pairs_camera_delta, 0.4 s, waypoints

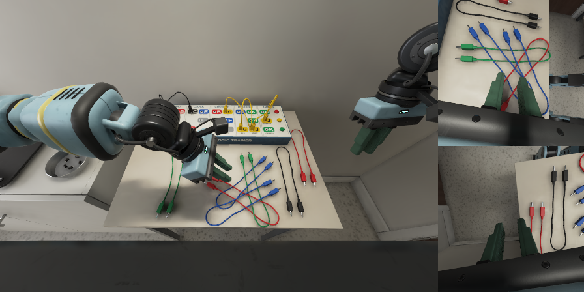R 350 6 373, 3 80 60, -100 8 -5, 22. L 19 69 399, 61 51 60, -10 81 -58, 22. Base. Head 0 54. Camera 1263, 0 -59 -81

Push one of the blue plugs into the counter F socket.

R: position x=+0 y=+0 z=+0 | L: position x=+88 y=+26 z=+20 rotation rx=+0.5 ry=-10.0 rz=-23.4 | base forward=+0 left=+0 turn_left=+0.0
